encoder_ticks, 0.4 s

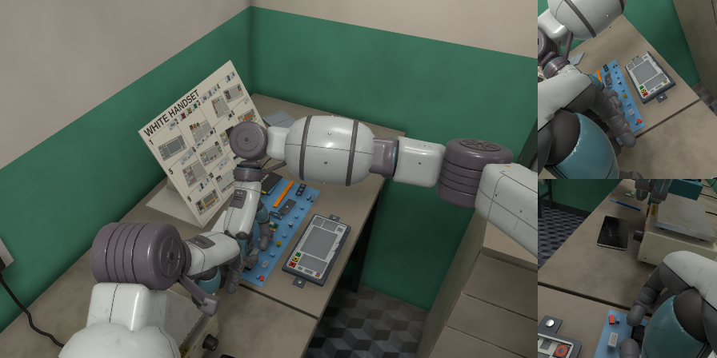R joints 78 55 -55 76 111 -91 -65, 672 -378 33, -31 2 -95, 7 100 0, 7, tips 24 38 133, 26 78 136, 9 54 93. L joints 81 11 -52 97 70 -85 -20, 642 -190 153, 0 0 -100, -2 100 0, 30, tips 21 -33 153, 30 -83 155, 6 -83 154. Torso joints 465. Base. Camera 368 145 786, 35 -66 -66, -88 -47 0
2941,2671,1419,2916,3305,1009,1314,7,24,38,133,26,78,136,9,54,93,2970,2172,1454,3157,2842,1082,1825,30,21,-33,153,30,-83,155,6,-83,154,465,0,0,2048

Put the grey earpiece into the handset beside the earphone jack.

2945,2657,1413,2889,3307,990,1314,7,24,38,133,26,78,136,9,54,93,2970,2172,1454,3157,2843,1082,1824,30,21,-33,153,30,-83,154,6,-83,154,465,0,0,2048
